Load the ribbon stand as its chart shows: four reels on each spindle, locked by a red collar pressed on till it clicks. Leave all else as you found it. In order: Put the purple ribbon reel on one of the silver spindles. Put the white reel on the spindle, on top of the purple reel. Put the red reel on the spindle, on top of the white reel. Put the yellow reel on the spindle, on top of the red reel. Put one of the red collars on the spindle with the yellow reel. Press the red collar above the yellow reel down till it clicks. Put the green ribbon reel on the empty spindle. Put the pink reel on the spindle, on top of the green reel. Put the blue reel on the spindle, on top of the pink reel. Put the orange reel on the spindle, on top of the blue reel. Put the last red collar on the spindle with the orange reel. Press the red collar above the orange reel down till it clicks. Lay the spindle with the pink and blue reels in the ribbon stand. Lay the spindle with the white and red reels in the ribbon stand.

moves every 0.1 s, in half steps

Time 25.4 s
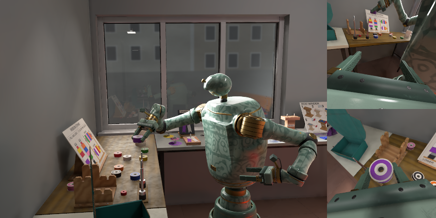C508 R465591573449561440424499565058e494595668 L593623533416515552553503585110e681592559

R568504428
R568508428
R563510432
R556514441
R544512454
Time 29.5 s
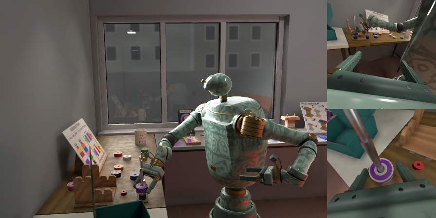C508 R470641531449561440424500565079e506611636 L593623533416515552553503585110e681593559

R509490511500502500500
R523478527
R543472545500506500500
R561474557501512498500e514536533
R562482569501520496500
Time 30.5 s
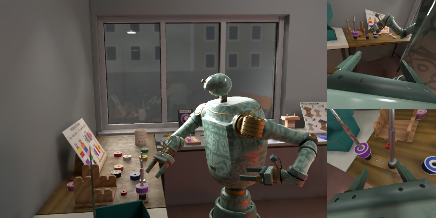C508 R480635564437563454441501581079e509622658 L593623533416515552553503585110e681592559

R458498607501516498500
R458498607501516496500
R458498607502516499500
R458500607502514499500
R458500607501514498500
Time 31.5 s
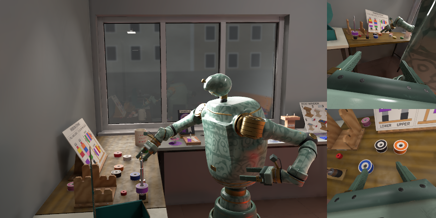C508 R460634618430565472463501593079e515607705 L593623533416515552553503585110e681593559

R460498605501514498500
R458498605501516498500
R458500605502516499500
R460504605502514499500
R458510605501514498500
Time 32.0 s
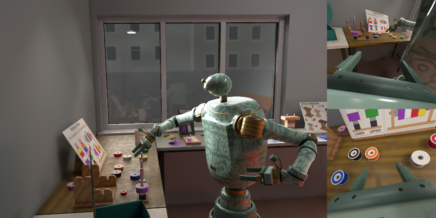C508 R449634645428567482476501597079e523594720 L593623533416515552553503585110e681593559

R456516604501516498500
R456520598502516499500
R458524590502514499500
R464524577501512498500
R474520557500510500500
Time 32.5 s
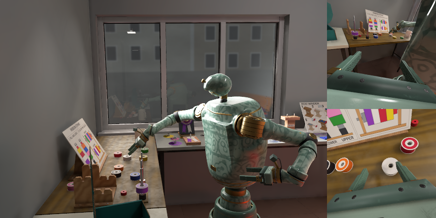C508 R437639673427568492489500599079e528587726 L593623533416515552553503585110e681592559

R484514535
R494506515
hold
hold
hold
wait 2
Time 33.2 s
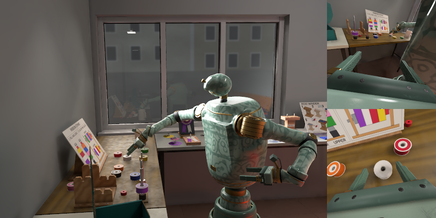C508 R434641677427568494492500600079e528587726 L593623533416515552553503585110e681592559

R494516500
R490530499
R488536499
R490532499
R492530500
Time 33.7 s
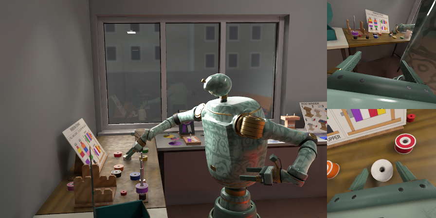C508 R432648677427568494492500600079e527591724 L593623533416515552553503585110e681592559

R494524498
R496514501
hold
R500500500
R500500500500502500476
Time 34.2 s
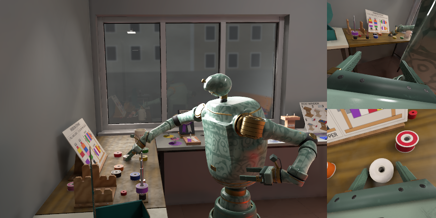C508 R431652677427568494492500600079e526594723 L593623533416515552553503585110e681592559

hold
R500498500
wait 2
R502498501500500500496
hold
R500500500
hold
R501494498
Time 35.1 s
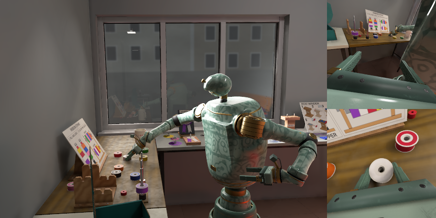C508 R431652677427568494493500600059e526594722 L593623533416515552553503585110e681592559

R504472493500498500500
R509448484500496500500
R525444455500492500500
R539452426500488500500
R548460410500484500500
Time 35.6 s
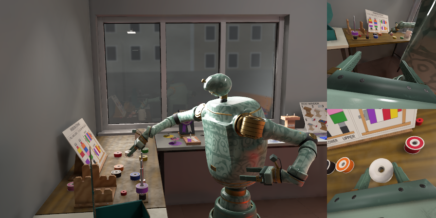C508 R437640666427568490486500599059e526590724 L593623533416515552553503585110e681592559

R549462406500482500500
R552464404500482500500
R552466404500482500500
R551466406500484500500
R552466404498484499500
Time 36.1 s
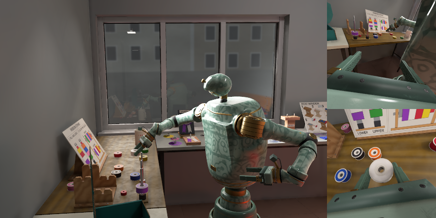C508 R451631641430568479471500596059e521595718 L593623533416515552553503585110e681593559

R552466404498482499500
R552464404500482500500
R551464406500482500500
R552464404500482500500
R552464404500484500500
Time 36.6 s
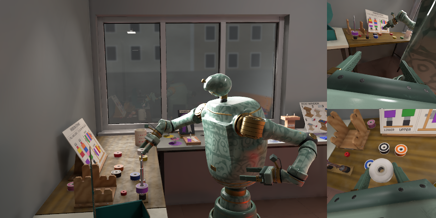C508 R465622615434568467456500590059e511602704 L593623533416515552553503585110e681592559

R552466404500484500500
R551466406500484500500e460518412
R549464406500482500500e464512407
R544464402498482499500
R538464401498482499500
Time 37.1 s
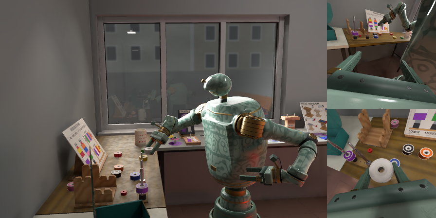C508 R476614593439568459444500583059e501606680 L593623533416515552553503585110e681592559

R531462398500482500500
R525462397500482500500
R518462397500482500500e488482403
R512462397498480499500
R503462399498482499500
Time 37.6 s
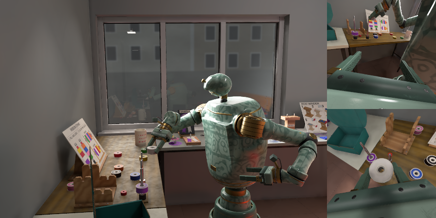C508 R482604565447568450431500572059e496600654 L593623533416515552553503585110e681592559

R497466408498484501500
R496472426498486501500
R496480449498490501500
R496490476
R498496493
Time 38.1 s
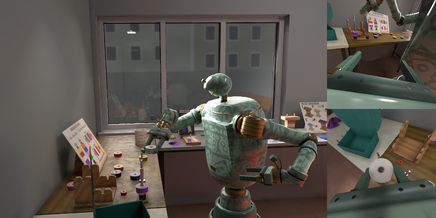C508 R481598548452568444424500565059e496595641 L593623533416515552553503585110e681592559

hold
hold
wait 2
R486500482
R472502461
R465502447
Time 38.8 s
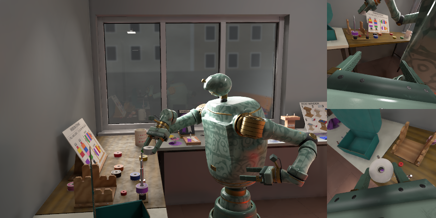C508 R479598545452568444424500565059e497594638 L593623533416515552553503585110e681592559

R464502444500500500500
R467502447
R471506456
R481514472
R491524487
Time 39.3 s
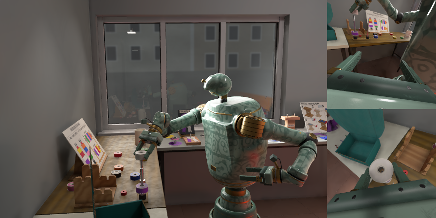C508 R470600532453568444424500565059e499591629 L593623533416515552553503585110e681592559

R499538498
R500552500
R500566500e512542510
R500574500
R502578501
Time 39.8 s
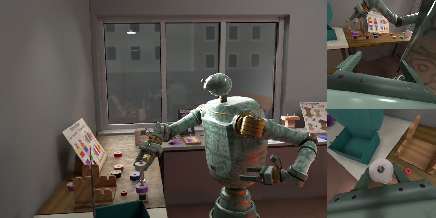C508 R470615531452568444424500565059e502599630 L593623533416515552553503585110e681593559

R501576502
R501566502
R500552500
R500540500
R500528500
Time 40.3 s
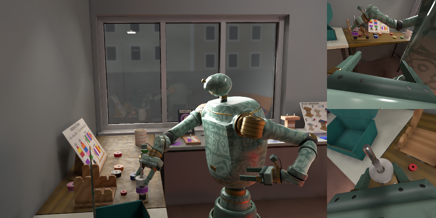C508 R470631531452568444424500565059e504606633 L593623533416515552553503585110e681592559

R499514502
hold
hold
hold
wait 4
R502498501500500500520
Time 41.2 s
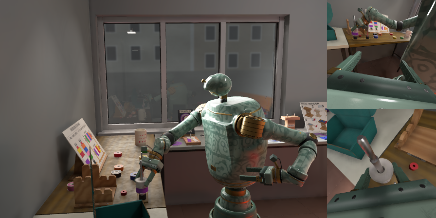C508 R470633532452568444424500565059e505607633 L593623533416515552553503585110e681592559

hold
R500498500
hold
R509490511
R527476530
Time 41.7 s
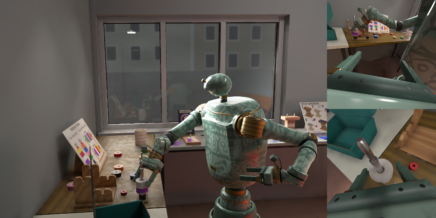C508 R471632532452568444424500565079e504607633 L593623533416515552553503585110e681592559

R545474546
R563484555500502500503
R559498558499512502500
R537502560499524504500e520540524
R513500558498534506500
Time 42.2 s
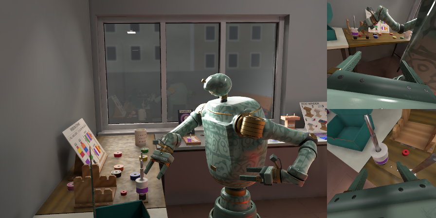C508 R483629546447567448430500571082e505614643 L593623533416515552553503585110e681592559

R499496556498538506500
R491496554498540506500
R488496557498540506500
R486496567498540508500
R478498579498540508500
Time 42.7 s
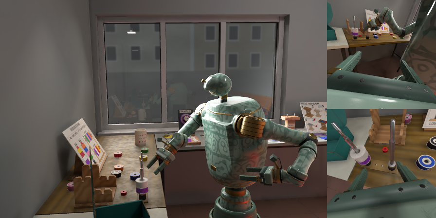C508 R481628562428562468458498591082e512622645 L593623533416515552553503585110e681592559

R468502591498534506500
R457506600499526504500
R449510606501518502500
R447510608501514502500
R448510606499512502500
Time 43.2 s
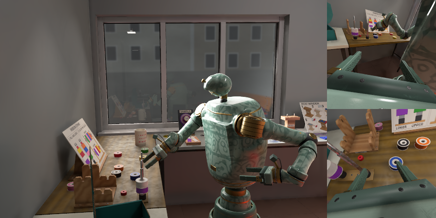C508 R470630588421559484479498598082e513626663 L593623533416515552553503585110e681592559

R448510604499512502500
R448510604499512502500
R448510606499512502500
R448510606499510502500
R448510604500510500500
